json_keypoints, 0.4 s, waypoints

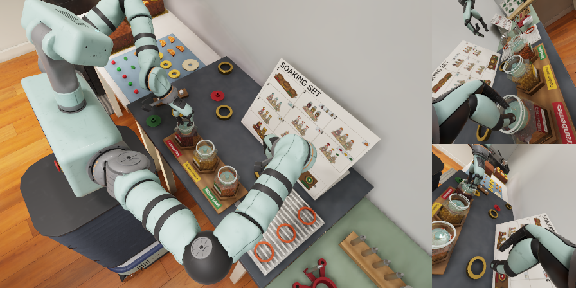R 447 -373 1052, 0 0 -100, 50 86 0, 11, tips 13 23 105, 13 56 106, 6 37 62. L 345 -72 962, 0 0 -100, -61 79 0, 4, tips 13 -28 104, 13 -52 105, 6 -38 53. Base. Camera 76 -599 1745, 33 42 -84, 81 -59 2
{"right": {"points": [446.9, -372.3, 1172.3, 439.6, -385.9, 1052.3, 455.1, -359.2, 1052.3], "thumb": [13.0, 23.1, 104.7], "index": [12.7, 56.5, 105.5], "middle": [5.5, 36.6, 62.1]}, "left": {"points": [345.7, -71.6, 1082.3, 337.9, -62.1, 962.3, 352.5, -80.9, 962.2], "thumb": [12.9, -28.3, 104.0], "index": [12.9, -51.7, 105.2], "middle": [5.6, -37.8, 53.0]}, "base": [0.0, 0.0, 0.000]}

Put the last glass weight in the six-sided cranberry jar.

{"right": {"points": [447.1, -372.3, 1172.0, 439.6, -386.6, 1052.1, 455.2, -359.0, 1052.0], "thumb": [13.0, 23.8, 104.3], "index": [13.3, 56.9, 105.6], "middle": [5.5, 36.6, 61.6]}, "left": {"points": [344.9, -71.3, 1075.9, 336.9, -61.2, 955.9, 352.6, -81.4, 955.9], "thumb": [12.9, -27.2, 104.0], "index": [12.9, -52.7, 105.1], "middle": [5.5, -37.3, 53.6]}, "base": [0.3, 0.5, 0.000]}
